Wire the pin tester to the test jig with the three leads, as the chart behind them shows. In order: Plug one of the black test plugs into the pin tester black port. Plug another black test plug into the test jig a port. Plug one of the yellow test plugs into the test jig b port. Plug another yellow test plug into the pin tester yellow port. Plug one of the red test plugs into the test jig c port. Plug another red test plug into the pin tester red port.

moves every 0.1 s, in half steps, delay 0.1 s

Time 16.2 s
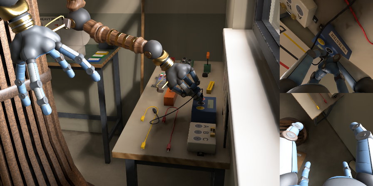C524 R442582448535594502492505400195t500390679i609500679m500609679r391500679e346570500 L559642556568570478430571509000t500479643i514501680m500523610r487499679e426567626

L499510503
L499512503
hold
L500506500
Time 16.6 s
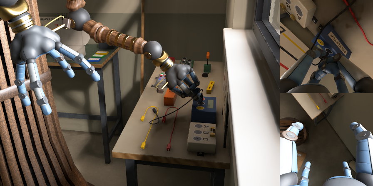C524 R442582448535594502492505400195t500390679i609500679m500609679r391500679e346570500 L559643556568570478430571509000t500479645i514501680m500523610r487499679e426567625

L501506502
hold
hold
hold
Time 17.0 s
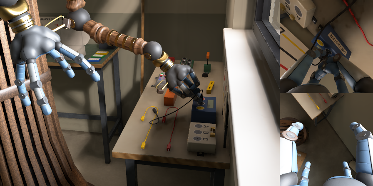C524 R442582448535594502492505400195t500390679i609500679m500609679r391500679e346570500 L559643556568570478430571509000t500479644i514500680m500523610r487498679e426568625

L501506502
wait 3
L499506503
L499508503
L498508501
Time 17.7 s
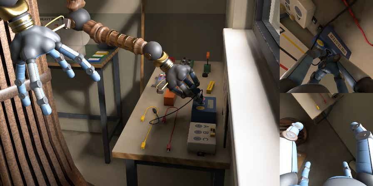C524 R442582448535594502492505400195t500390679i609500679m500609679r391500679e346570500 L559643556568570478430571509000t500479644i514500680m500523610r487498679e426568625

L497508499
hold
L502506499
L504506501
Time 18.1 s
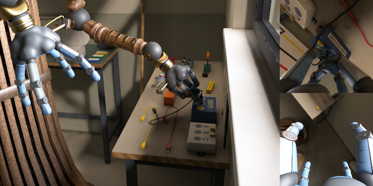C524 R442582448535594502492505400195t500390679i609500679m500609679r391500679e346570500 L558644555568570479430571509000t500479643i514500680m500523610r487497679e426568625

hold
L501506502
hold
L499508503
hold
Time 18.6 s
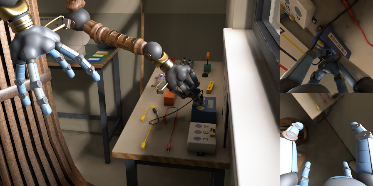C524 R442582448535594502492505400195t500390679i609500679m500609679r391500679e346570500 L559643555568570479430571509000t500479645i514500680m500523610r487498679e426568625

hold
L501506502
Lt500487480i503500500r493500500
Lt500487480i505500500m500503503r492500501
Li507500501r492500501
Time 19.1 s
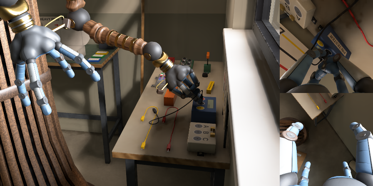C524 R442582448535594502492505400195t500390679i609500679m500609679r391500679e346570500 L559644555568570479430571509000t500479644i515500680m500523610r487497679e426568625

Lt500487478i506500500r494500501
Li502500500r499501500
Li499500499r501502499
Lt500487480
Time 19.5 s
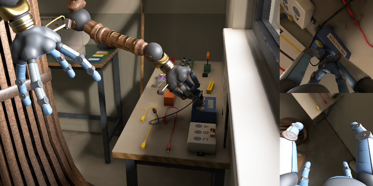C524 R442582448534594502492505400195t500390679i609500679m500609679r391500679e346570500 L559645556568570479430571509000t500479643i521500680m500523610r479497679e426568625

hold
Lr500501500
hold
Lt500487480
Lt500487480
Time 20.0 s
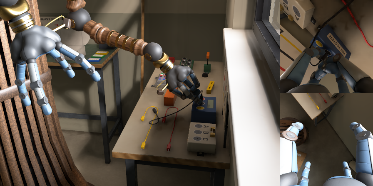C524 R442582448535594502492505400195t500390679i609500679m500609679r391500679e346570500 L559645556568570479430571509000t500479644i520500679m500523610r480500679e426568625

hold
L498496501m500503503
L500484500
L504470499t500487478
L506464500t500486477e506498504
L504468501e506498506
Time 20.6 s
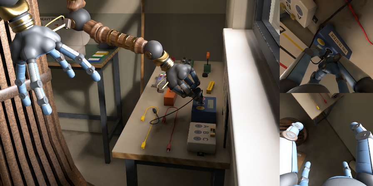C524 R442582448535594502492505400195t500390679i609500679m500609679r391500679e346570500 L560641555568570479430571509000t500479645i520500679m500523609r480500679e426568625

L502480499
hold
Lt500487480
L498498501t500487480
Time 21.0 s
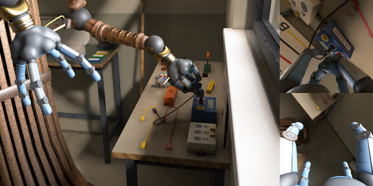C524 R442582448535594502492505400195t500390679i609500679m500609679r391500679e346570500 L561637555568570479430571509000t500479643i520500679m500523610r480500679e427567626

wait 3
L499498503t500487478
hold
hold
Lt500486477
hold
Li490500498r509500498
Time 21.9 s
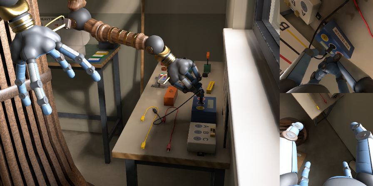C524 R442582448535594502492505400195t500390679i609500679m500609679r391500679e346570500 L561637556568570479430571509000t500479643i520500679m500523609r480500679e427567626

Lt500487480r509500499
Li490500497r509500498
Li488500495r511500496
Lt500487478i488500494r510500495
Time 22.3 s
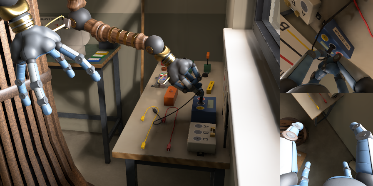C524 R442582448535594502492505400195t500390679i609500679m500609679r391500679e346570500 L561637556568570479430571509000t500479644i511500678m500523609r488500678e427567626

Li488500494r513501494
Li486501493r514501493
Lt500487480i485501491r515501492
Li483501489r517501489
Lr517501489
Lt500487480
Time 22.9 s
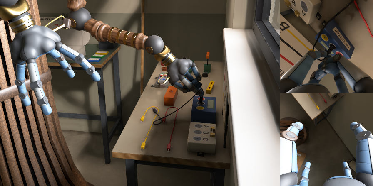C524 R442582448535594502492505400195t500390679i609500679m500609679r391500679e346570500 L561637556568570479430571509000t500479644i510500678m500523609r490500678e427567626

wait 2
L497508499
L496516499
L496520501
L496524501
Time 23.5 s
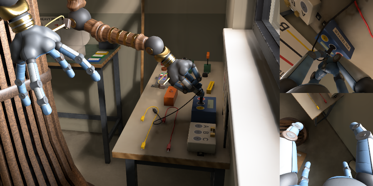C524 R442582448535594502492505400195t500390679i609500679m500609679r391500679e346570500 L561638555568570479430571509000t500479643i510497678m500523610r490497678e427567626

L496528501
L497530503i488510493r511510493
L497530503t500487477i485512491r516512490
L497528503r516512490
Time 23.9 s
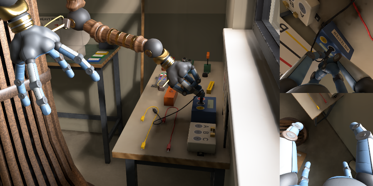C524 R441582448535594502492505400195t500390679i609500679m500609679r391500679e346570500 L560640555569569478431572509000t500479645i511493678m500523609r491491677e426567625

L497528505t500487480i484512490
hold
Lr515512492
hold
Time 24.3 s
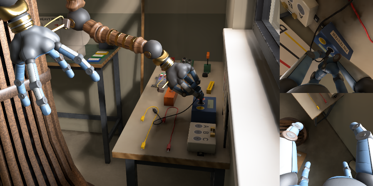C524 R441582448535594502492505400195t500390679i609500679m500609679r391500679e346570500 L560641555569569478431572509000t500479644i512494677m500523609r492492676e426567625

Li508500501r492500501
Lt500487477
Li508501501
Lt500487480i508505500r492506501
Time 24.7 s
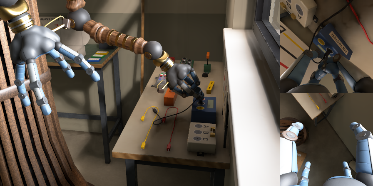C524 R442583448535594502492505400195t500390679i609500679m500609679r391500679e346570500 L560643556568570479430571509000t500479642i518493678m500523609r487490675e426568625

Li508503500r492503500
L496496501i504503500r492504502
Lt500487480i501503501r495504503
Li498503501
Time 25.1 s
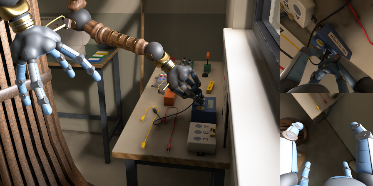C524 R442582448535594502492505400195t500390679i609500679m500609679r391500679e346570500 L560644556568570479430571509000t500479644i525497678m500523609r478495677e427568625

Lt500487478r500503501
hold
hold
Lm500502504r500501500
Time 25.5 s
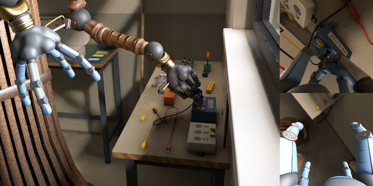C524 R442582448535594502492505400195t500390679i609500679m500609679r391500679e346570500 L560644556568570479430571509000t500479645i523499679m500524608r477499678e427568624

hold
L492494503t500486477
L472480509
L449464517504502501500
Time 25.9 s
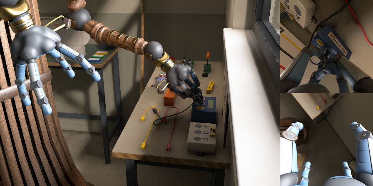C524 R442582448535594502492505400195t500390679i609500679m500609679r391500679e346570500 L559643556568570479430571509000t500479643i523499679m500523609r477500678e426568625

L441462518525510504500
L444468510545518508500
L452476501554520510500e521500499
L457482497554520511500
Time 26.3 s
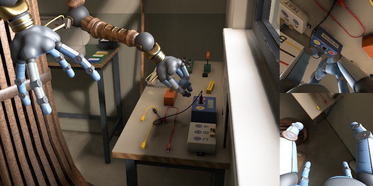C524 R442582449535594502492505400195t500390679i609500679m500609679r391500679e346570500 L547636559564576489429563531000t500479644i523500679m500523608r477500678e424565634

L458486495556516515500m500502504
L460490494554514518500
L459492490553512520500
L461494490552512523500
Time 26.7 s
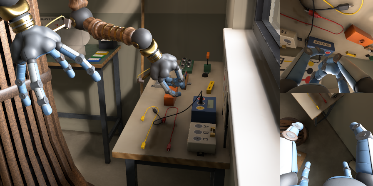C524 R442582448534594502492505400195t500390679i609500679m500609679r391500679e346570500 L538634559554583514429536561000t500479643i523500679m500523609r477500678e428567627

L462498487549510526500
L463502485548510530500t500487479
L463504485546510535500
L465506484540510539500
